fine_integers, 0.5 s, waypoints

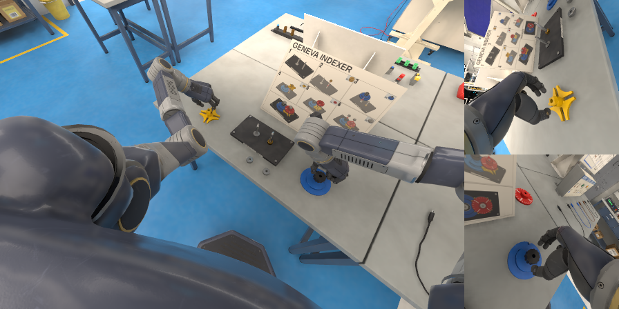R 466 -139 83, 0 0 -100, 26 -97 0, 47, tips 15 16 124, 24 78 125, 6 78 125, -10 40 66, -22 39 60. L 581 379 68, 36 3 -93, -25 97 -6, 36, tips 14 -21 124, 24 -72 125, 6 -72 125, -10 -40 66, -22 -39 59. Camera 95 30 661, 45 22 -87, 43 -90 0
46554,-13878,8251,31132,4064,-81,4739,1516,1550,12433,2360,7802,12540,600,7777,12496,-1006,4036,6610,-2156,3935,5964,58088,37914,6792,-3624,27479,-236,3565,1443,-2136,12393,2406,-7160,12529,577,-7244,12514,-1031,-4020,6589,-2161,-3860,5949

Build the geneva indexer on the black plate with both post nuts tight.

46810,-14007,4818,31158,4074,32,4728,1530,1538,12433,2358,7817,12541,648,7742,12533,-1014,4071,6616,-2098,3929,5902,58058,37800,6794,-3623,27480,-240,3556,1458,-2175,12397,2403,-7165,12527,574,-7192,12512,-1037,-4030,6511,-2131,-3864,5957
